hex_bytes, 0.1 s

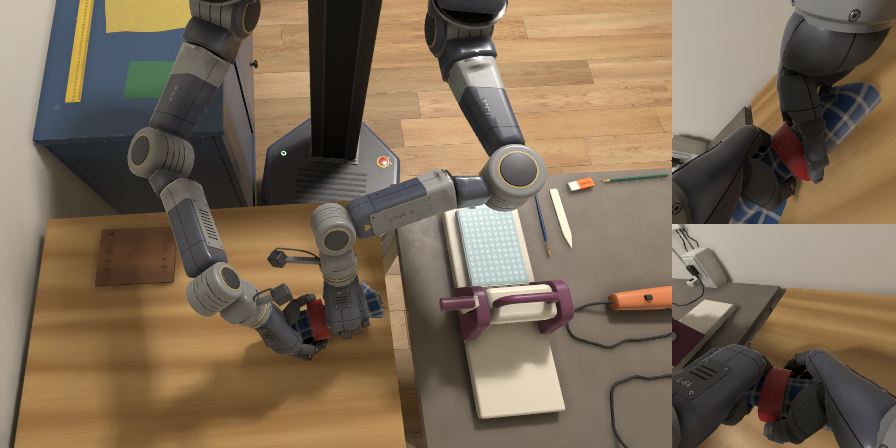R -5 874 123, 58 71 40, 23 32 -92, 68, tips 14 5 125, 21 89 125, 4 88 125, -13 82 122, -28 84 109. L 43 892 136, 11 99 3, -12 -2 99, 15, tips 16 -32 122, 20 -62 124, 4 -60 124, -13 -61 123, -28 -63 110. Base. Camera 939, 4 94 35, 100 -4 0

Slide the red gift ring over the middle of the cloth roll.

8008008008008008007178008008008008008008008008008008008008008008007FF7FD81B800800800FF27F787682780379381C7FF7A38127FE7A780C7F97A7813800800800
